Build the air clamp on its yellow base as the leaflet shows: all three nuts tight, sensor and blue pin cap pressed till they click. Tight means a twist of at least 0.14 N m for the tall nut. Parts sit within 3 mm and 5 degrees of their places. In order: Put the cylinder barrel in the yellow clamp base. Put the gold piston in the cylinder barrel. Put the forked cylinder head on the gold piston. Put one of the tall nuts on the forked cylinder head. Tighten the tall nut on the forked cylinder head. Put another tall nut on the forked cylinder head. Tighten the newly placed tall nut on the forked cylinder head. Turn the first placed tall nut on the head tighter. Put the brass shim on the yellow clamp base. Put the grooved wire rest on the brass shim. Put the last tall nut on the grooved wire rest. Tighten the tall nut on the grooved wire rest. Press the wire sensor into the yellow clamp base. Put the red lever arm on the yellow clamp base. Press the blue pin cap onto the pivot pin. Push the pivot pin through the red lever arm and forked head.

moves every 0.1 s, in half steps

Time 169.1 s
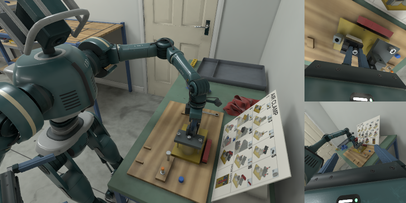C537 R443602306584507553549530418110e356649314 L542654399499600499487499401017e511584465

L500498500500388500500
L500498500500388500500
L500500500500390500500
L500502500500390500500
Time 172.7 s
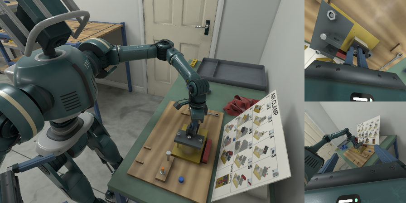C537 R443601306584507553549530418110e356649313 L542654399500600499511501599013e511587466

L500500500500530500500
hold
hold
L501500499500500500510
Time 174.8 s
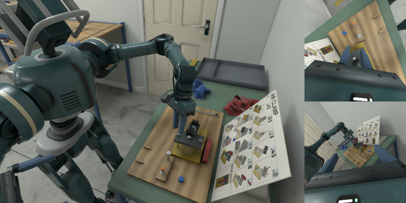C537 R443601306584507553549530418110e356649314 L519632372490594469451523584030e511579463

L443510431478440520500
L449520438478440523500
L460538450479442527500
L467554460478444533500
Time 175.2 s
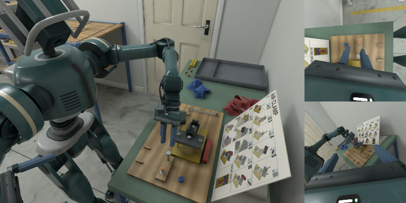C537 R443601306584507553549530418110e356649314 L509638360491587451417521552030e512584461

L476572470478444536500
L487580480478448536500
L492574485481456533500
L495560488486464526500e494544511
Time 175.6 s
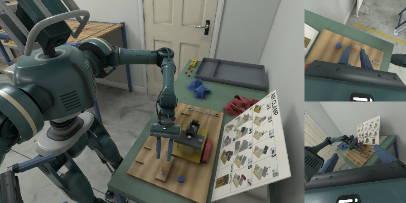C537 R443601306584507553549530418110e356649314 L506653355491576436402503518030e511596464

L497536494492480515500e497520506
L499514499497492506500
hold
hold
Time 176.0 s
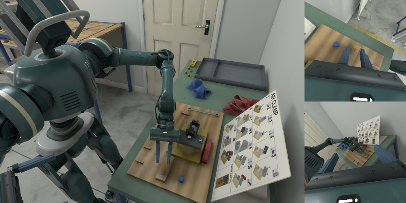C537 R443601306584507553549530418110e356649314 L506656355492574434401499512030e511599464

hold
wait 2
L500516494
L498534489499500499500
L496544487
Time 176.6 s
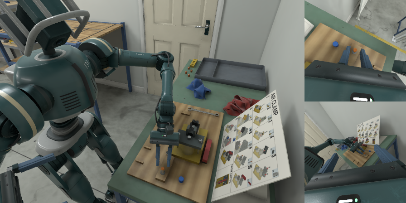C537 R443601306584507553549530418110e356649314 L506661354492574434401500512030e510600463

L498540486
L499532490
L499524493
L499512496
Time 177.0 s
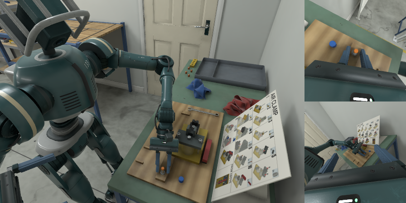C537 R443601306584507553549530418110e356649314 L506667352492574433401500512030e510605460

hold
hold
L500500500500500500469
hold
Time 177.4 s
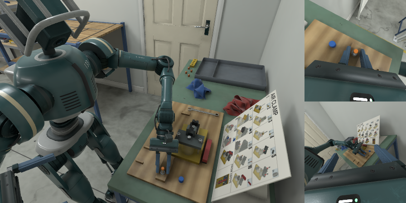C537 R443601306584507553549530418110e356649314 L505667351492574433401500512024e510605459

hold
hold
hold
hold
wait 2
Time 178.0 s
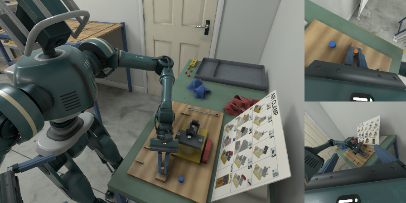C537 R443601306584507553549530418110e356649314 L505667351492574433401500512011e510605459

L501482501
L503464503
L509446513
L518438526
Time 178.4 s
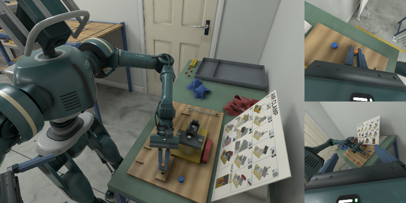C537 R443602306584507553549530418110e356649314 L506661352492574433401500511011e510602461

L526424538
L533416546
L537410550e491454556
L538412554e489456550
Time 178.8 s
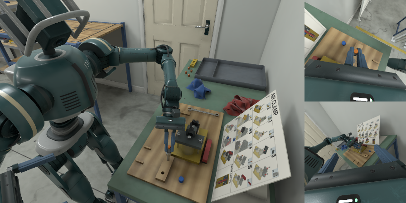C537 R443601306584507553549530418110e356649314 L513643362492574433401500511011e509593472

L544422560
L549436569
L558458579
L564480585
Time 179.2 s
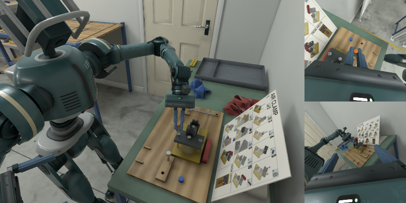C537 R443601306584507553549530418110e356649313 L523630376492574433401500512011e505589484

L565494587
L563500588
L565502590
L563508588e478498533
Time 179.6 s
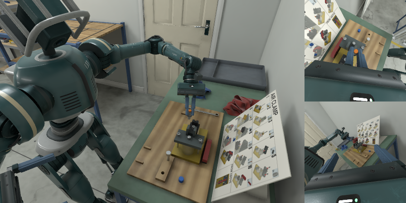C537 R443601306584507553549530418110e356649313 L536629395492574433401500512011e499590494

L558530579501500501500
L549556566
L534578547
L522582531
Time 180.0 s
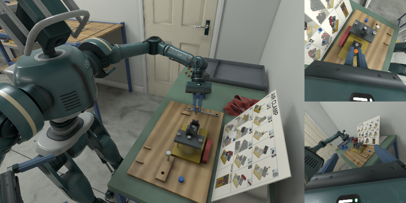C537 R443602306584507553549530418110e356649314 L546639409492574433401499512011e497593497

L512568516
L505546506
L501524501
hold
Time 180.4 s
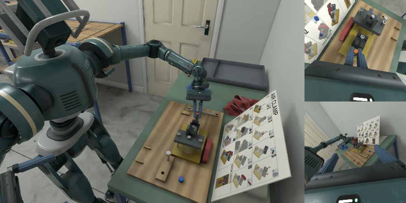C537 R443601306584507553549530418110e356649314 L548650412492574433401500512011e497597497

L500502500
hold
hold
L500500500
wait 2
L500508500
L500514500
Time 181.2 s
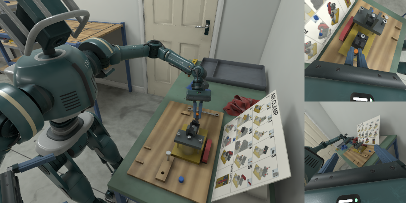C537 R443601306584507553549530418110e356649314 L548651412492574434401500512011e497597497

L499516499
L500514500
L500514500
L500512500
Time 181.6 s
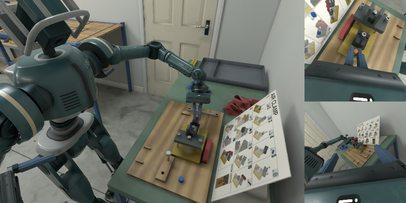C537 R443601306584507553549530418110e356649314 L548654412492574434401500512011e497599496

L500512500
L500514500
L499516499
L499516496
